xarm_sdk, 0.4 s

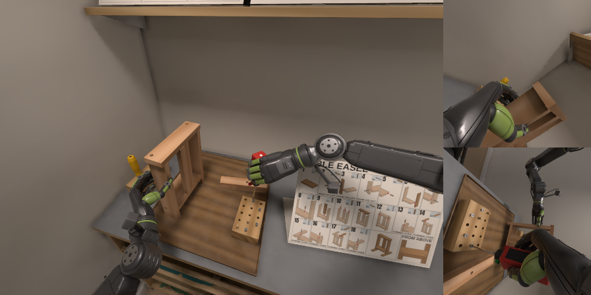R 480 -231 208, 68 19 -70, -32 94 -6, 36, tips 15 21 124, 21 73 125, 4 72 125, -12 71 122, -27 69 109. L 516 81 226, 80 -59 1, -59 -80 -2, 53, tips 15 -12 124, 21 -80 125, 4 -81 125, -13 -81 122, -27 -76 109. Base. Head -13 38. Camera 106 -20 636, 77 -17 -61, -22 -98 0
right.set_servo_cartesian([479.6, -230.8, 207.5, -175.4, 45.2, -157.8])
right.set_gripper_position(316)
right.move_thumb(14.5, 21.5, 124.1)
right.move_index(20.8, 72.6, 125.3)
right.move_middle(4.1, 71.7, 125.0)
right.move_ring(-12.4, 70.7, 121.7)
right.move_little(-26.6, 69.1, 109.3)
left.set_servo_cartesian([516.3, 81.5, 226.1, -60.4, -88.9, -156.0])
left.set_gripper_position(471)
left.move_thumb(14.7, -12.3, 124.3)
left.move_index(20.8, -80.3, 125.5)
left.move_middle(3.8, -80.8, 125.3)
left.move_ring(-13.1, -80.9, 121.9)
left.move_little(-27.3, -75.6, 109.1)
base.move(0.0, 0.0, 0.0)
head.move(-12.7, 37.7)

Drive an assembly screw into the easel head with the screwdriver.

right.set_servo_cartesian([477.8, -231.1, 207.1, -175.4, 45.2, -157.8])
right.set_gripper_position(185)
right.move_thumb(15.2, 61.0, 108.1)
right.move_index(20.2, 49.4, 118.4)
right.move_middle(4.1, 59.5, 121.0)
right.move_ring(-12.0, 66.0, 120.6)
right.move_little(-26.1, 67.2, 109.2)
left.set_servo_cartesian([517.1, 81.0, 224.5, -55.5, -89.2, -161.0])
left.set_gripper_position(342)
left.move_thumb(18.7, -65.3, 104.3)
left.move_index(20.2, -49.2, 117.5)
left.move_middle(4.4, -63.4, 121.2)
left.move_ring(-13.0, -73.0, 120.9)
left.move_little(-27.3, -75.9, 109.1)
base.move(-0.2, 0.0, 0.0)
